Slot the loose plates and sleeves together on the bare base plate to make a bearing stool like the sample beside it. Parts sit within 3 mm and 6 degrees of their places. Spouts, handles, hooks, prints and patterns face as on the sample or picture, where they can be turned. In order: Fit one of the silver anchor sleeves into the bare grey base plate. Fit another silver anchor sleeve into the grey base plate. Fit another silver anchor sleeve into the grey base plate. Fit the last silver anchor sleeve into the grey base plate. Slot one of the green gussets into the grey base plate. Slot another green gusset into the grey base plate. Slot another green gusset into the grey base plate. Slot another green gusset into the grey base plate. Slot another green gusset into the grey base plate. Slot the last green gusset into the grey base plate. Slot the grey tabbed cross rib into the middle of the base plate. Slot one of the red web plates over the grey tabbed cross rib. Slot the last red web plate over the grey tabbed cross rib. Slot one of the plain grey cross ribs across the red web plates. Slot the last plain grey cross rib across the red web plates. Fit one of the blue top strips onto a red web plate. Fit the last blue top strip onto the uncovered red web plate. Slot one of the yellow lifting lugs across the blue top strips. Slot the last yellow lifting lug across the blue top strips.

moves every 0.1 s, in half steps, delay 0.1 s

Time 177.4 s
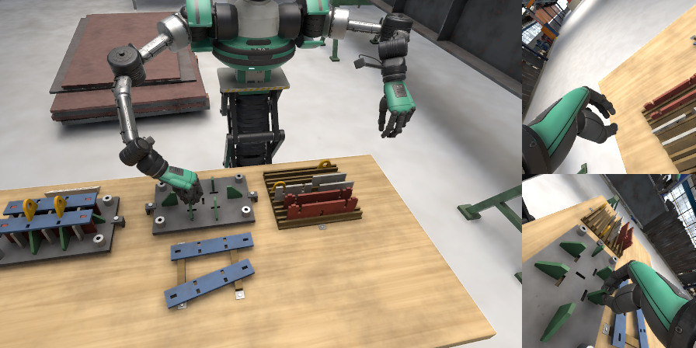C543 R456679408511598487598491516003t515537624i523555625m507556625r490543556l478542551e402611482 L597630435501600501480499598016t515468624i523438625m506438625r490460566l478461560e626593536

R500498500494502498500
R500500500
R500498500498500500500
Re498492500
hold
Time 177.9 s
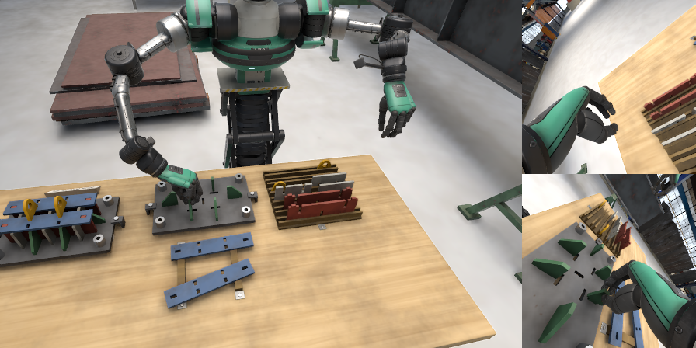C543 R456679408513598482598490515003t515537624i523555625m507556625r490543556l478542551e400611484 L597630435501600501480499598016t515468624i523438625m506438625r490460566l478461560e626593536

hold
hold
hold
hold
R500500502498500498500
R500500502496502496500
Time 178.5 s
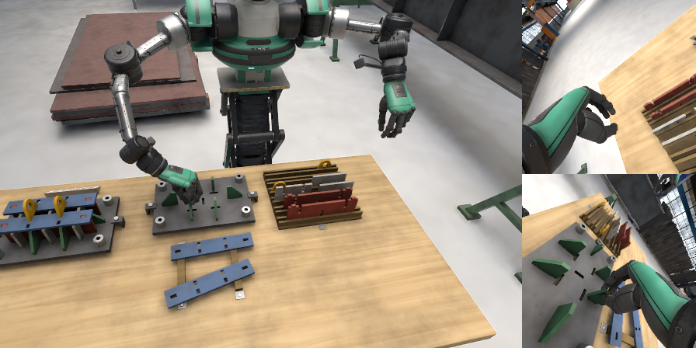C543 R456679408513597482598490515003t515537624i523555625m507556625r490543556l478542551e399610484 L597630435501600501480499598016t515468624i523438625m506438625r490460566l478461560e626593536

R500504502
R500508500
R500512500
R500512500
R500510500
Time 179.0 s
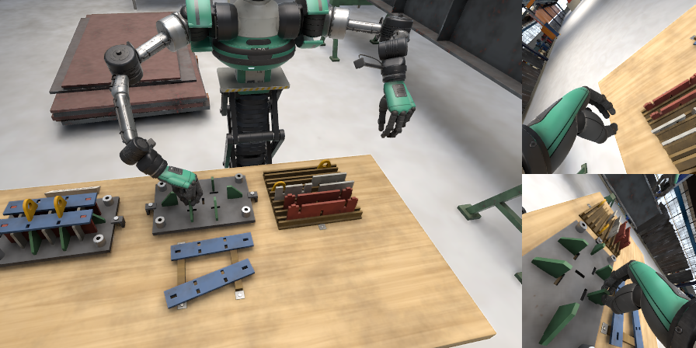C543 R456681408515597480598488514003t515537624i523555625m507556625r490543556l478542551e399611485 L597630435501600501480499598016t515468624i523438625m506438625r490460566l478461560e626593536

R500508502
Rt499514495i499494498m499493497
hold
hold
hold
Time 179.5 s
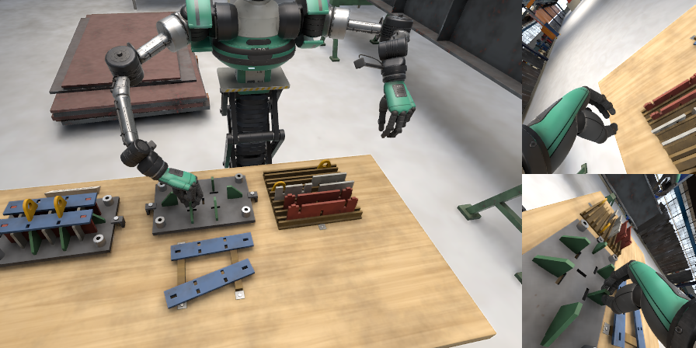C543 R456682408515597480598488514003t514538624i524555625m506556625r490543556l478542551e400612485 L597630435501600501480499598016t515468624i523438625m506438625r490460566l478461560e626593536

R500500500t500507498i500497499m500496498
R500498500t501500500i499500500m501500500
Rt500499500i500501500m500501500
Rt500499500i500502500m500502500
Rt500499500i500502500m499502500
Rt500498500i500503500m500503500
Rt500496500i500505500m500504500r500498504l500499503
hold
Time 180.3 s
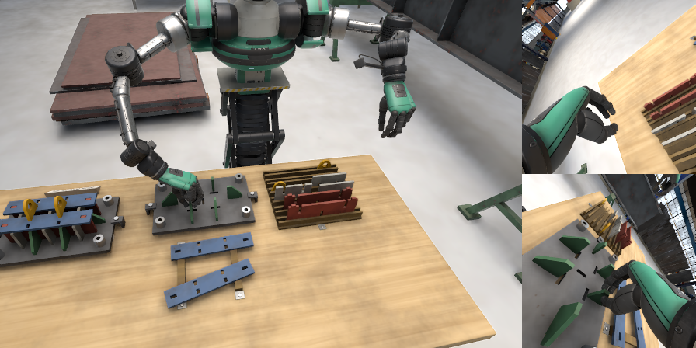C543 R456682408515597480598488514010t514534624i524558625m506559626r490543556l478542551e400612485 L597630435501600501480499598016t515468624i523438625m506438625r490460566l478461560e626593536

Rt501498500i500503500r500498507l501498506
R500490500
R504472500r500500504l500500503
R516456503500502500500r500500502l500500502
R534448508500508500500r500500502l500500502
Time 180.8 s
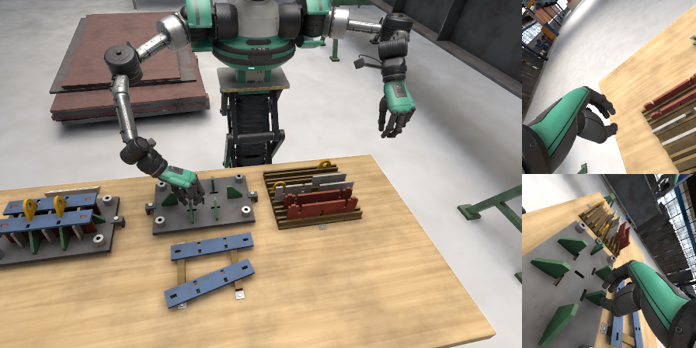C543 R456679408515597480598488514015t515532624i524562625m506562626r490541564l478540557e399611485 L597630435501600501480499598016t515468624i523438625m506438625r490460566l478461560e626593536

R545454513502516498500
R547472513504528498500
R551488512506536498500e490482505
R561496514508540497500e494482502
R571494517506540496500e500482494
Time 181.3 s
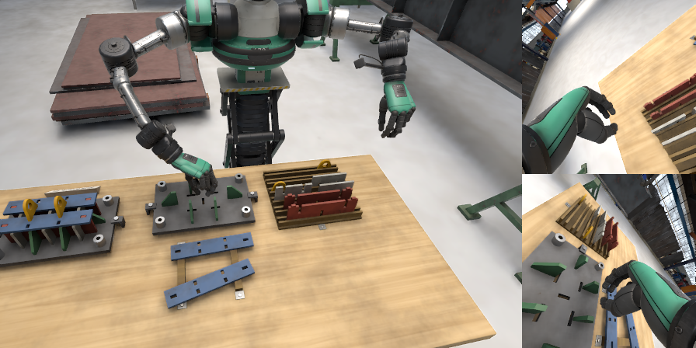C543 R468672411511598481599488493015t515532624i524562625m506562626r490541566l478539559e396607487 L597630435501600501480499598016t515468624i523438625m506438625r490460566l478461560e626593536

R577496519506540496500e509482487
R579494520506540496500
R577494519506540496500
R575494519508540497500
R575494519508540497500
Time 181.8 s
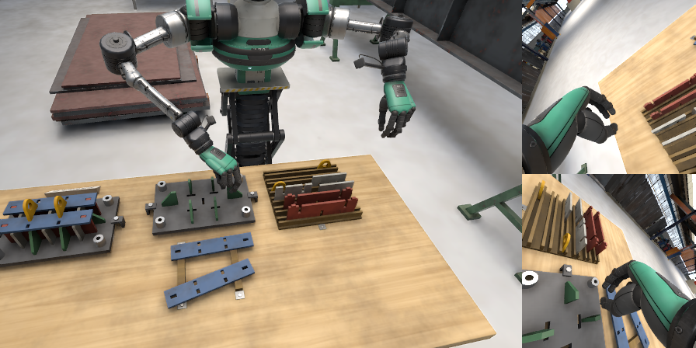C543 R488671416506599484589488456015t515532624i524562625m506562626r490541566l478539559e399601482 L597630435501600501480499598016t515468624i523438625m506438625r490460566l478461560e626593536

R577496519506542498500
R577496517506542498500
R577494517506542496500
R577494515506542496500e556520468
R577494517506540496500e566518467
